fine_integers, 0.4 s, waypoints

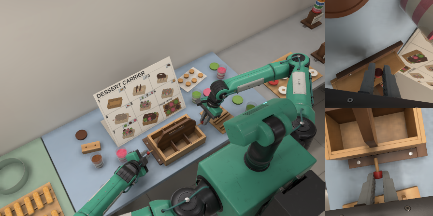R 450 -130 49, 0 34 -94, 100 1 0, 14. L 451 206 44, 46 -70 -55, 77 0 64, 14. Base. Camera -158 456 1280, 52 -30 -80, -53 -84 -3
45000,-12954,4948,-20216,-20464,-3526,1427,45139,20564,4427,17272,12830,-713,1430,0,0,0

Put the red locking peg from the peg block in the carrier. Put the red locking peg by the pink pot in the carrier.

45131,-12060,4866,-20175,-20376,-3400,0,44864,19254,4231,17162,12752,-733,29,22,-22,3
